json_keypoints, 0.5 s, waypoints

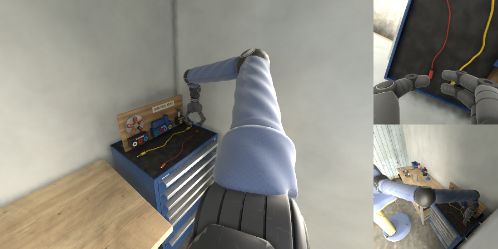R 494 -1029 75, 0 -1 -100, 99 12 0, 23, tips 0 -24 159, 15 22 160, -15 22 160. Base. Head -64 27. Camera 94 -94 603, 39 -80 -46, -90 -44 0
{"arm": {"points": [494.0, -1027.9, 195.0, 473.1, -1031.9, 75.0, 515.5, -1026.8, 75.1], "thumb": [0.0, -23.5, 159.0], "index": [15.2, 21.7, 159.9], "middle": [-15.2, 21.7, 159.9]}, "base": [0.0, 0.0, 0.000], "head": [-1.113, 0.470]}

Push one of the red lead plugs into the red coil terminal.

{"arm": {"points": [485.1, -1032.4, 170.0, 464.1, -1036.3, 50.0, 506.6, -1031.2, 50.1], "index": [15.2, 21.9, 160.0], "middle": [-15.2, 21.9, 160.0]}, "base": [0.0, 0.6, 0.000]}
